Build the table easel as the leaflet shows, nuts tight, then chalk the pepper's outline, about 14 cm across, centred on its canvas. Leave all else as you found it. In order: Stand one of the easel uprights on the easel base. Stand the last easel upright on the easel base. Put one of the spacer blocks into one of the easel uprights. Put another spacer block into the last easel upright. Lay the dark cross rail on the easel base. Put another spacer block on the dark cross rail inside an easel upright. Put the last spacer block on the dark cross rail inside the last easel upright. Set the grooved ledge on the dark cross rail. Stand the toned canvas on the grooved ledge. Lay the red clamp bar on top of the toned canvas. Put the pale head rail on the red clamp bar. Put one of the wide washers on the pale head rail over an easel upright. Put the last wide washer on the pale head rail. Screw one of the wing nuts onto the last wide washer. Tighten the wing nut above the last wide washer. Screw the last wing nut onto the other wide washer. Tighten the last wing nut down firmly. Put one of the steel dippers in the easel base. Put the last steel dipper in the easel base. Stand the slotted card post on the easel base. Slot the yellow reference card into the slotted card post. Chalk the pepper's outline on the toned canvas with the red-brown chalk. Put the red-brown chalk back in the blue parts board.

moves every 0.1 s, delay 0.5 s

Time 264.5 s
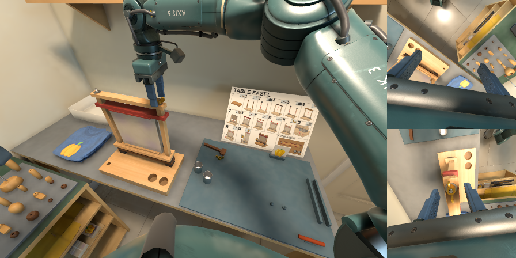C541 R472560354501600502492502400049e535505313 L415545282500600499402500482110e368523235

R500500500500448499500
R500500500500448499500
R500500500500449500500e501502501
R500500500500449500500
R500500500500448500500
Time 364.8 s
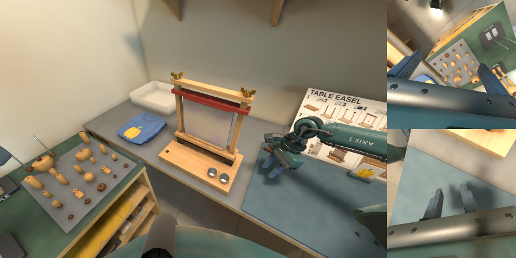C541 R570624333465594493494505600034e627549276 L415545282500600499402500482110e368523235

R525500524504519509500e502503493
R527500523504518508500e502502492
R529500521505517506500e502502493
R530499519505516505500e502501493
R529499516504515504500e502500493
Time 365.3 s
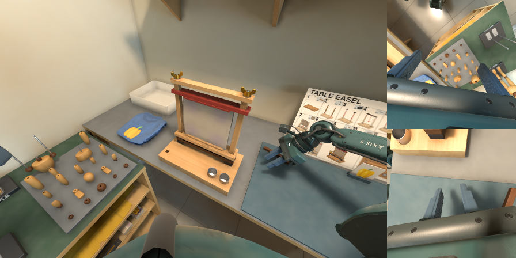C541 R577625346445582513528503596034e628552271 L415545282500600499402500482110e368523235

R527499513503513503500e501501495
R523499510503511502500e501501496
R519499508502509501500
R515499506502507501500
R509499504
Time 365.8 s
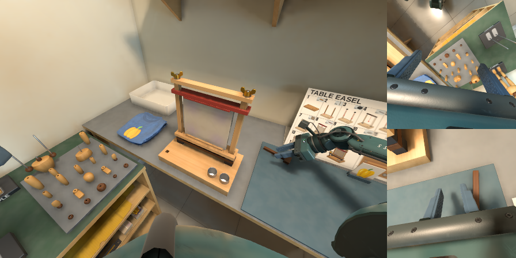C541 R591625356443574535554502584034e629553269 L415545282500600499402500482110e368523235

R504500501
R501500500500501500500
hold
R499500500500500500500
hold
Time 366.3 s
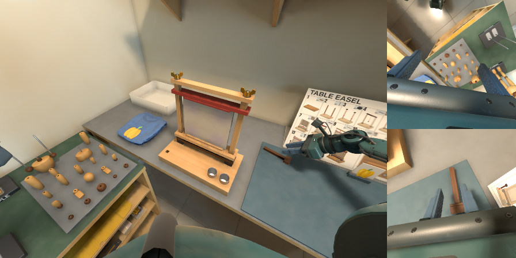C541 R602625361448571547568500574034e630553266 L415545282500600499402500482110e368523235

R499504501
R497510503
R495518505
R493524507
R493523506
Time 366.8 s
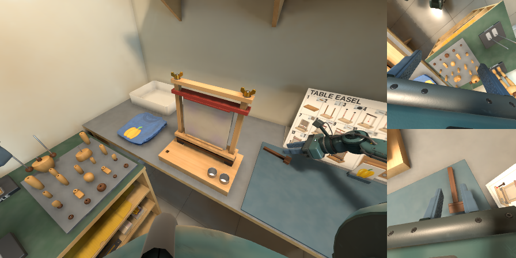C541 R602624361448571548568500573034e630553266 L415545282500600499402500482110e368523235

R494517505
R496513504
R497511503
R498507502
hold
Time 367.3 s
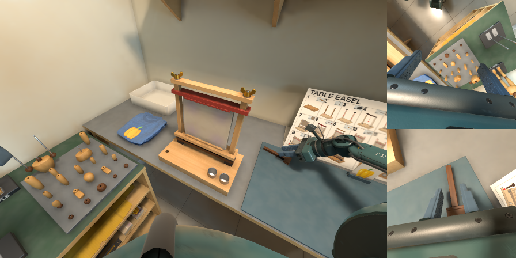C541 R599633363448571548568501574034e627560268 L415545282500600499402500482110e368523235

hold
R501500500500500500466
hold
R500500500
hold
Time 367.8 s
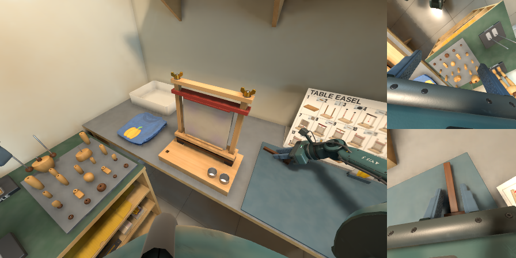C541 R597638365448571548568500574034e625566271 L415545282500600499402500482110e368523235

hold
hold
hold
hold
hold
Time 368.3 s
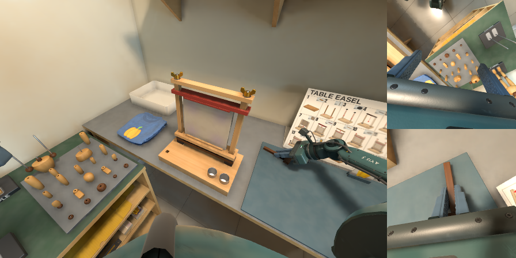C541 R598638365448571548568500574013e625567271 L415545282500600499402500482110e368523235

hold
R500492500
R498484499
R489476492
R478472483
R468473476
R462476471
R460478469
R459478469500499500500
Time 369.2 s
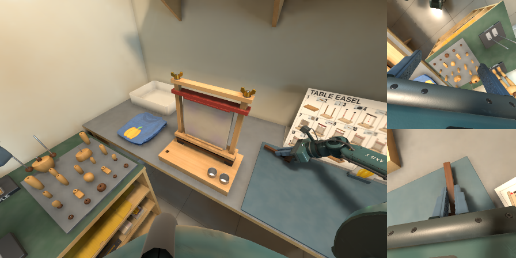C541 R597634364448571548568500573012e626564270 L415545282500600499402500482110e368523235

R461479470501496497500
R462480472501493493500
R465483475501490490500
R470486479502489487500
R472488482503488486500
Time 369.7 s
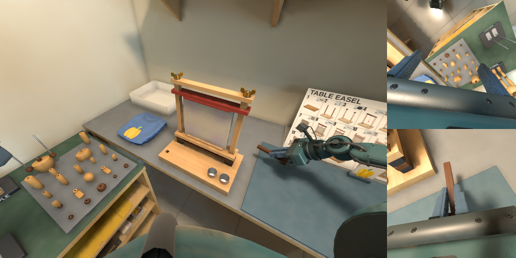C541 R579620350448571548568500573012e631543264 L415545282500600499402500482110e368523235

R472489485504488486500
R471490487503488486500
R471491489503488486500
R470492491503488486500e485575514
R470493493503488485500
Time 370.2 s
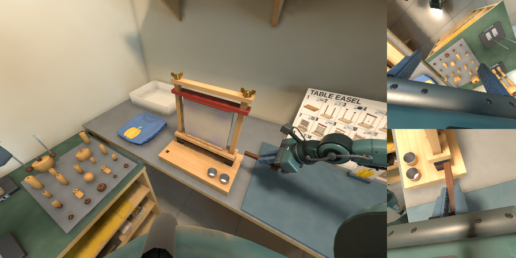C541 R560610336453577543554487583012e631531264 L415545282500600499402500482110e368523235

R468494496503488485500
R467495499502488485500
R467497502502488485500
R467498504503488486500
R468499507503488486500
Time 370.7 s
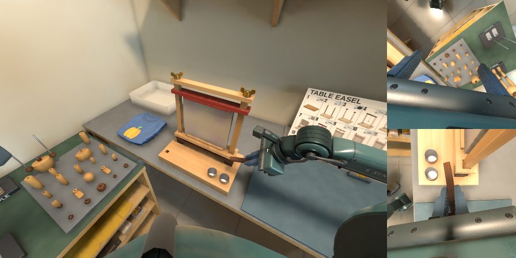C541 R542604329467586539525468591012e626564270 L415545282500600499402500482110e368523235

R468500509503488486500e457503539
R468501512503487486500e461489539
R469502514503487486500e466482536
R471503516503488486500e467476534
R471504517503488486500e466473531
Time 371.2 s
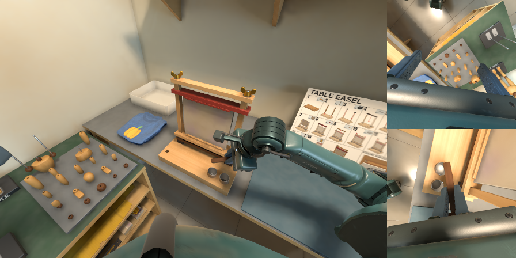C541 R526602330480590539498460591012e607580288 L415545282500600499402500482110e368523235

R471504518503488486500e466470528
R472504519503488487500e465471523
R472504519503488486500e463478518
R471504519503488486500e461481514
R471503519503488487500e461480511
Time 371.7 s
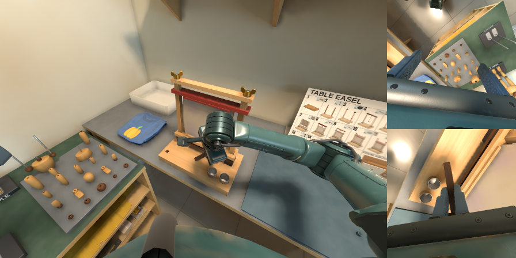C541 R510603338496591542466459585012e586574309 L415545282500600499402500482110e368523235

R471503519503487486500e460481508
R472504519503487486500e460490503
R471504519503488486500e460495499
R468505521503489487500e456495496
R464507523503490489500
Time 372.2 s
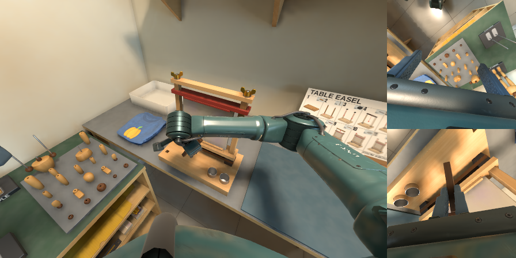C541 R494606348511587549438468571012e566561320 L415545282500600499402500482110e368523235

R470510519502493493500
R478514513501496497500
R489515507
R496514502
R499510500
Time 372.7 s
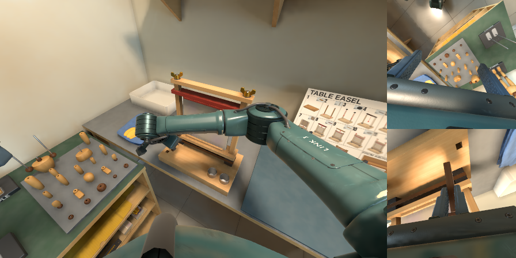C541 R478609359521579557417483554012e543555321 L415545282500600499402500482110e368523235

hold
hold
hold
R501502500
R501505500
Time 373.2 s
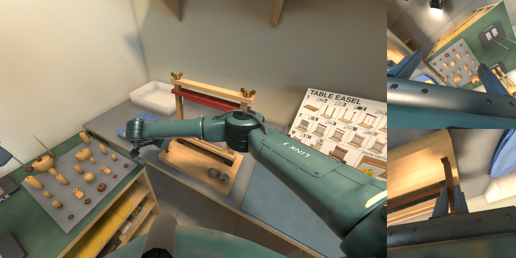C541 R469615364522577560414486549012e530557317 L415545282500600499402500482110e368523235

R501506500
R500504499499500500500
R500503499
R500502500
R501502501
R503502501
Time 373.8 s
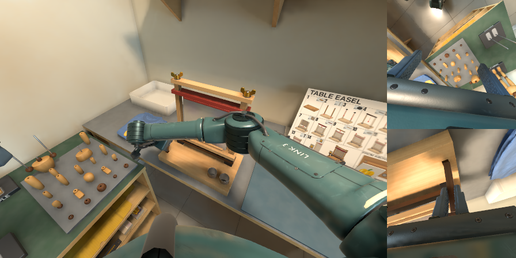C541 R470617364522577559414486549012e530558317 L415545282500600499402500482110e368523235

R503502501500500499500
R503503501501500498500
R500503500501500494500
R498505499502500491500
R495506499502501489500
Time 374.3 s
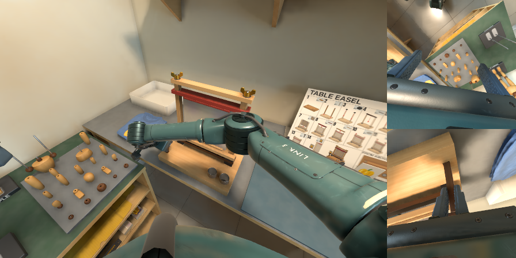C541 R470618364521578559414486549012e530559317 L415545282500600499402500482110e368523235

R495507498502501489500
R497506499501500493500
hold
hold
R500507500
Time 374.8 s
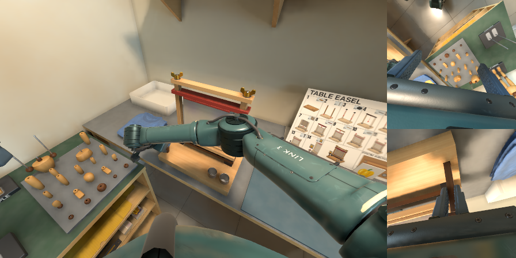C541 R469618364528574561413492549012e526559316 L415545282500600499402500482110e368523235

R500511500
R500515499
R500516500499500500500
R500516500
R500514500
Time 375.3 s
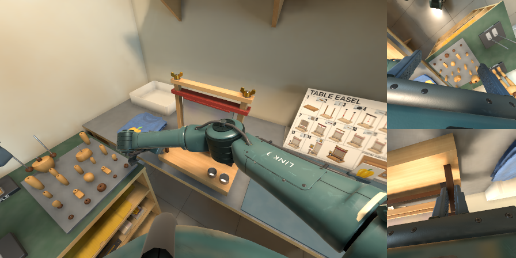C541 R468619364534570563413499549012e519560312 L415545282500600499402500482110e368523235

hold
R501509500
hold
hold
R501506500
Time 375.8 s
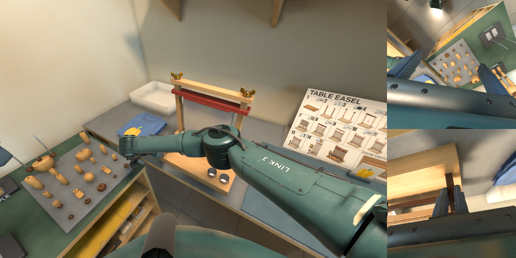C541 R468625364535569563413499549012e517562310 L415545282500600499402500482110e368523235

R500504500
R500502500
R500500500
hold
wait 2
R501500500
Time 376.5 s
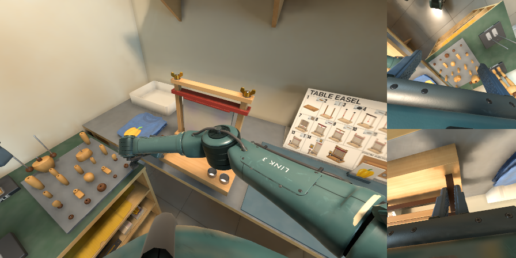C541 R468625364535569563413499549012e517563310 L415545282500600499402500482110e368523235

hold
R501501500500500500516
hold
hold
hold
hold
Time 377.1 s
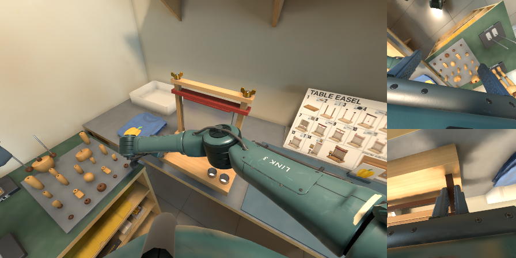C541 R468625364534570563413499549012e518562310 L415545282500600499402500482110e368523235

hold
R499499499
R498497497
R497494495
R495490492
R494487489
R493488489
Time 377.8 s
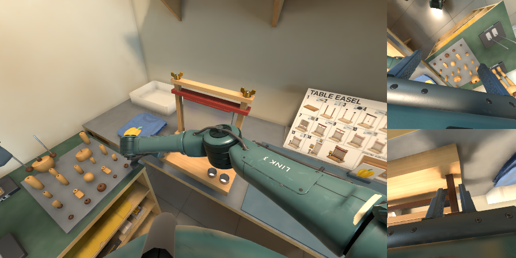C541 R468625364534570563413499549028e518562310 L415545282500600499402500482110e368523235

R496491493
R498495497
hold
hold
hold
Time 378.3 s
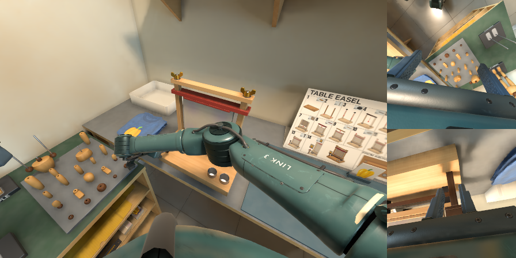C541 R466621360534570563413499549028e517560310 L415545282500600499402500482110e368523235

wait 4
R501492497500500500495
R505485491
R518486480500501501500
R530491470499503502500e534489519
R537494465499506503500e533482518
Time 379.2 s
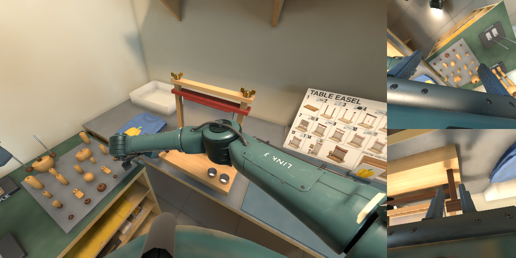C541 R465618359534570563413499549028e517559311 L415545282500600499402500482110e368523235

R540496463499508504500e529475515
R542496464499510505500e526472512
R544497467498512506500e527468510
R547498472497513506500e529470508
R550498476497513506500e538479507 Le500499499
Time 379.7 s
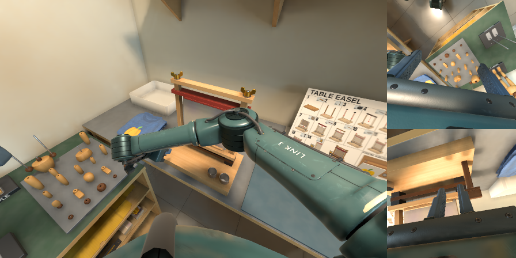C541 R476612347534572561415497552023e529553318 L415545282500600499402500482110e368523235

R552498481498513507500e547489505
R553498486498513507500
R554498491498513506500
R554498494498513506500
R553498497498512506500
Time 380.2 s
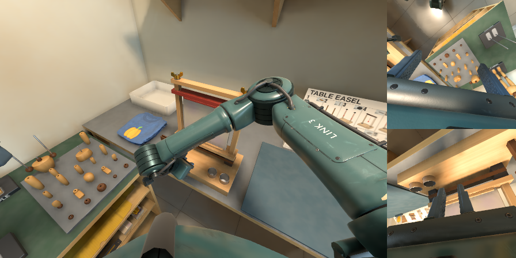C541 R498612332537577552426491567023e542541323 L415545282500600499402500482110e368523235

R554498499498512507500
R553498500498512507500
R553498501498512506500
R553498502498512506500
R553497503498512506500
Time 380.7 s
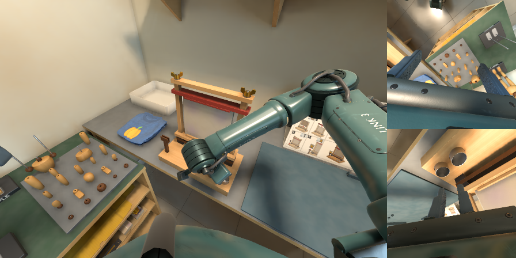C541 R529610326537584539447485583023e577536321 L415545282500600499402500482110e368523235

R554497503498512506500
R553498503498512506500
R553498502498512506500
R552498502498512507500
R552498502498512507500
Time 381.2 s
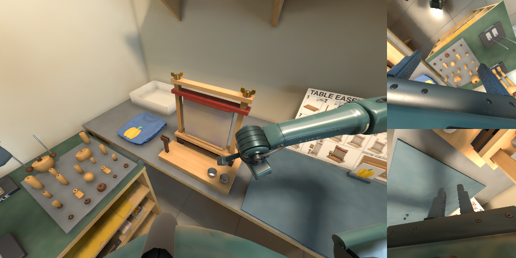C541 R555609326534590529466483593023e604535307 L415545282500600499402500482110e368523235

R552498503498512506500
R552498502498512506500
R552497502498512507500
R553497502498512506500
R552498503499512506500e502507479
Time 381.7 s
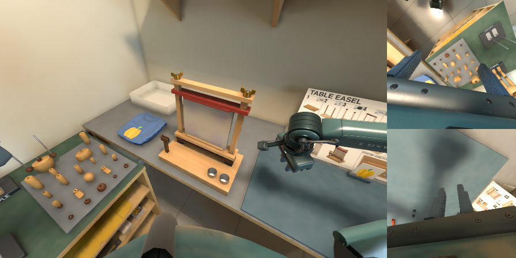C541 R586608328526595517492484598023e629539273 L415545282500600499402500482110e368523235

R551498503499512506500e502506484
R551497503498512506500e501503491
R552497503498512506500e500501498
R552497503498512506500
R552497503498511506500
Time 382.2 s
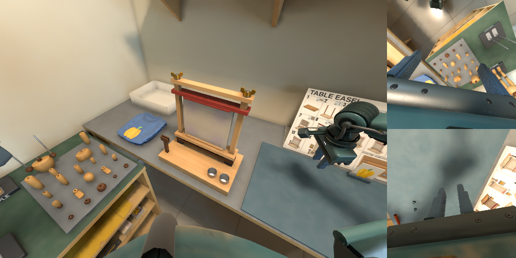C541 R614606330518598509516488598023e633542256 L415545282500600499402500482110e368523235

R551498504499511506500
R552498504499510505500
R552498503499508503500
R549502504499505502500
R542507504
